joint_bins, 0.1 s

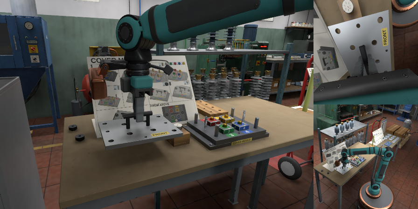R joints -18 -10 113 0 77 -56, 524 147 114, 0 0 -100, -96 28 0, 14. Base. Camera 81 435 315, 75 -60 -30, -62 -78 1

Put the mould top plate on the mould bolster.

137 124 129 128 130 119 2 128 128 128
